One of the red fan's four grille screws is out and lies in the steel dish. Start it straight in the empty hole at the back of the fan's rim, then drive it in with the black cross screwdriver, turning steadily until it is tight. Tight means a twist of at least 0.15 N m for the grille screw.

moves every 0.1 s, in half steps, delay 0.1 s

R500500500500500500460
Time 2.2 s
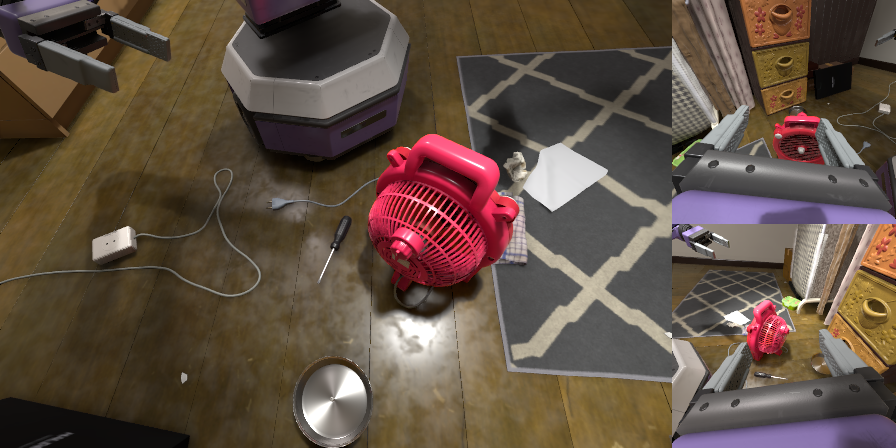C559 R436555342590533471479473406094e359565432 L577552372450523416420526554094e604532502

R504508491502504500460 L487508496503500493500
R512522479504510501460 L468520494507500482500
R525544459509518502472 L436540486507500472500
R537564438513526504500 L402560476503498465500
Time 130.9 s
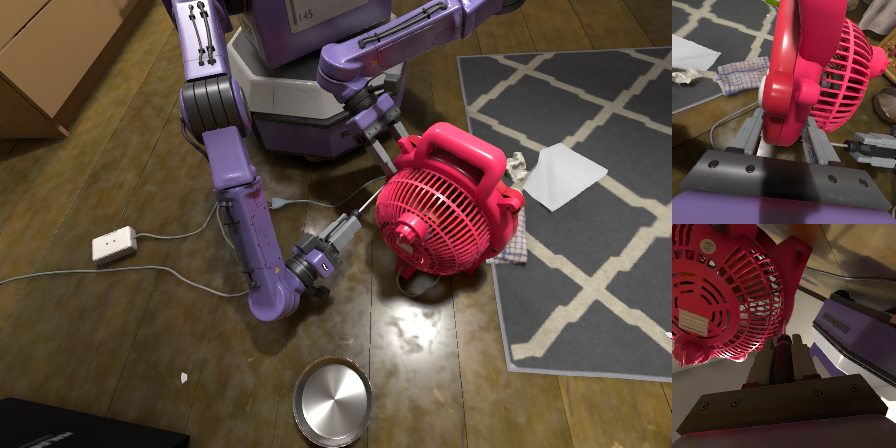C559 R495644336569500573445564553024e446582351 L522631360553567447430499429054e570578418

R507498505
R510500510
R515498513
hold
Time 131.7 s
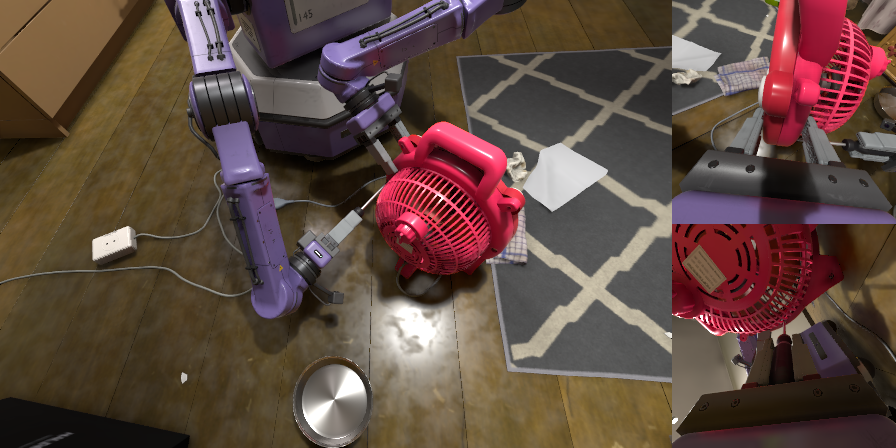C559 R497643337569500573472592527024e450581352 L523631360552567447429499429054e571578418

hold
hold
hold
R508502509530500531500
R506502509561500562500
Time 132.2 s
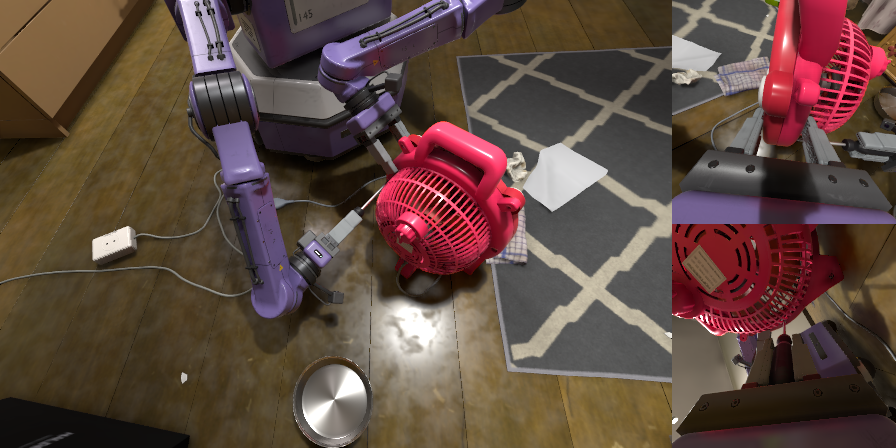C559 R497643337569500572470591528024e450581352 L523631360552567447429499429054e571578418

R506504509586500589500
R504504509597498602500
R504502511602498607500e493496495
R504502511604498608500e494492499
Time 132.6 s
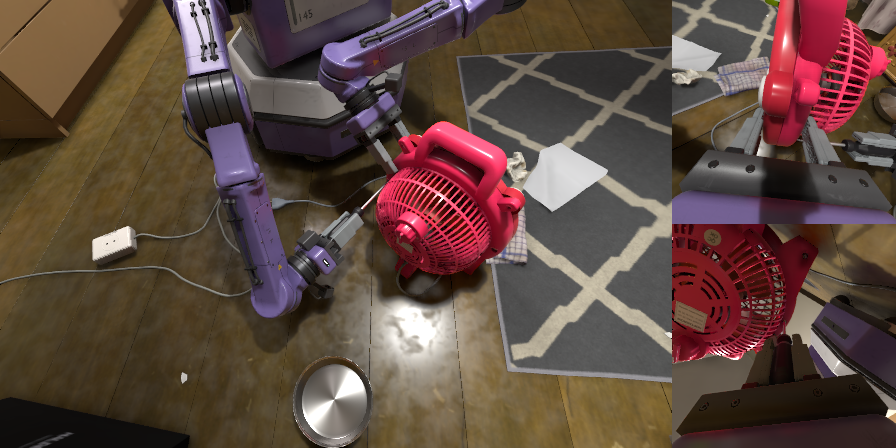C559 R496644337569500572440556557024e448580351 L523631360552567447429499429054e571578418

R504500511605498610500e498488500
R504500511605498610500e496490499
R504498511605500610500e495490495
R504498511605500610500e493490495
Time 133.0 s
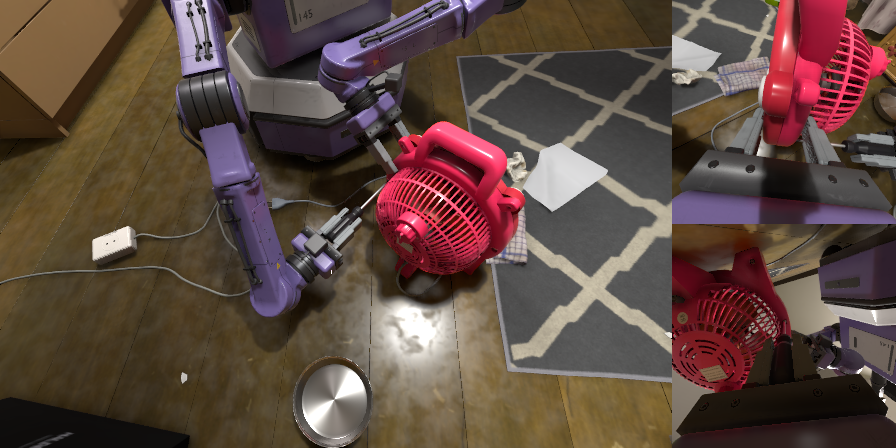C559 R496644338569501573429482568024e446580351 L523631360552567447429499429054e571578418

R504496511605500610500e493488495
R504496511605500610500e493490495
R506494509605500610500e497490496
R506494509607498610500e498494498
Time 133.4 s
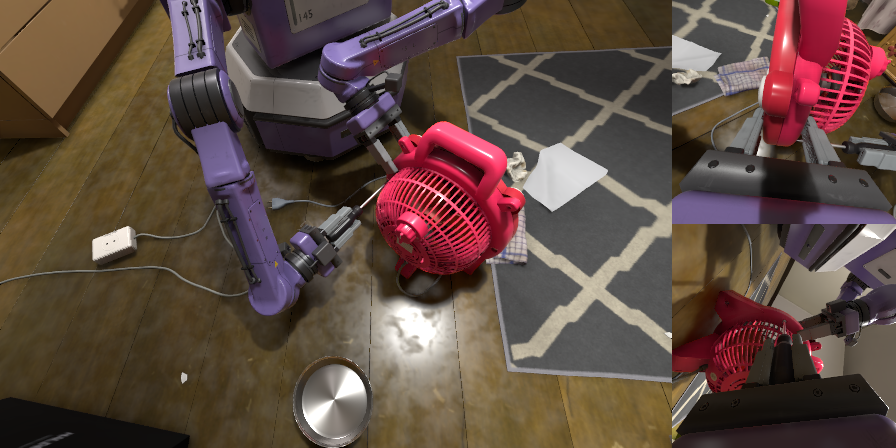C559 R495643338569501572458419540024e444578350 L523631360552567447429499429054e571578418

R507494507607498610500
R507494507607500610500
R509494506605500610500
R509494506605500610500
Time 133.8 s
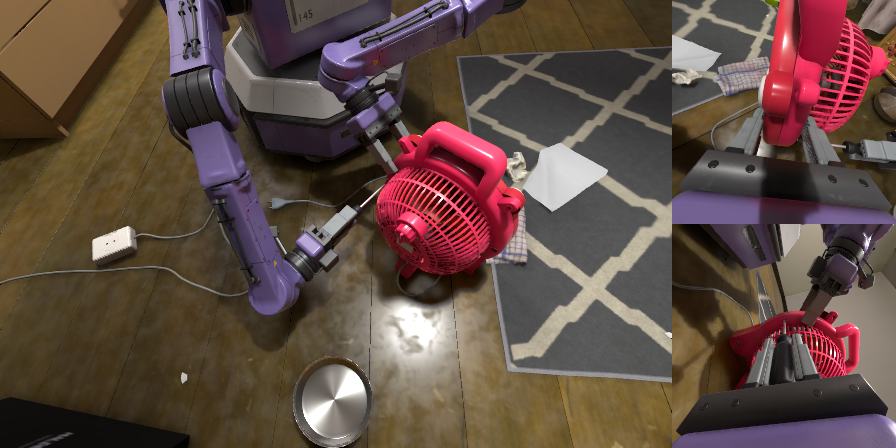C559 R495642338569501573512401490024e443578350 L523631360552567447429499429054e571578418

R511496504605500610500e498498498
R511498504607500610500
R511498504604500608500
R511498504605500610500e502500500
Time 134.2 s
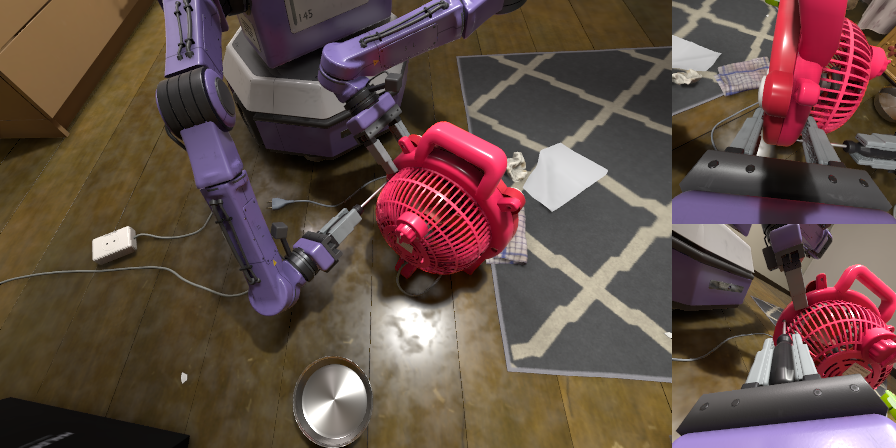C559 R496642338568500573562448442024e441578349 L523631360552567447429499429054e571578418

R513500504605500610500e502502500
R513500504605498610500e504504501
R513502504605498610500e502506502
R511502504607500610500e498506500
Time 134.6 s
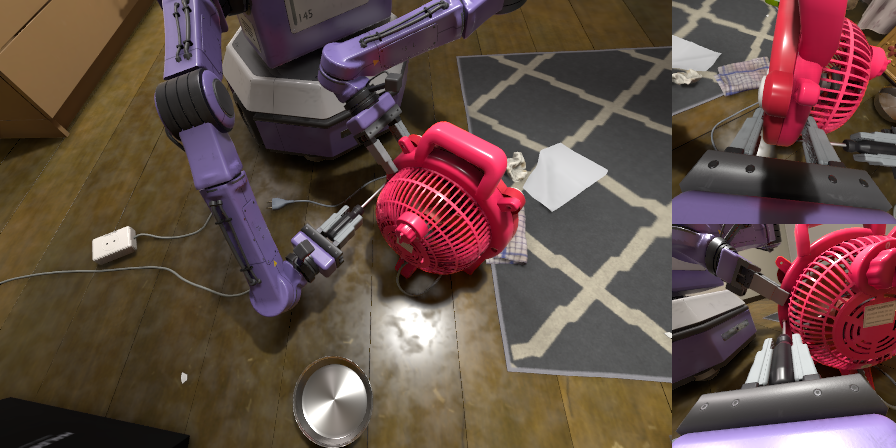C559 R496641337568500573572513432024e440578349 L523631360552567447429499429054e571578418

R511504504607500610500e500506502
R511504504607500610500
R511504504604500608500
R509504504599500603500
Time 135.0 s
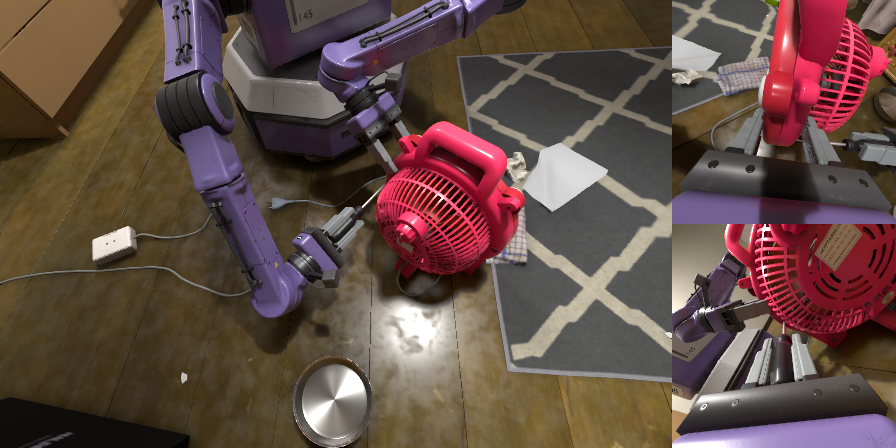C559 R497642337569500573545579458024e440579349 L523631360552567447429499429054e571578418

R499504496576500579500
R492502489543500543500
R490500488494500491500
R490496490451500448500e498504500
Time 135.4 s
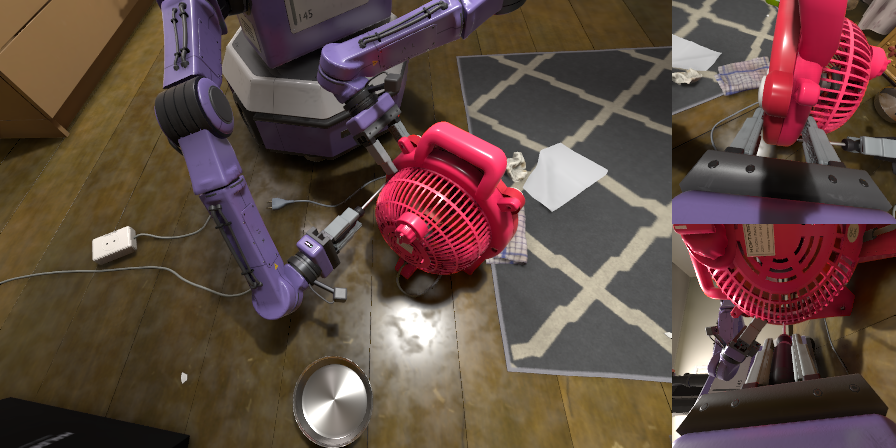C559 R497643336568500573510599491024e439581349 L522631360553567447430499429054e570578418

R493496495421500417500e502494502
R496494501406502402500
R496494503400500395500
R497496505398500393500e506488499
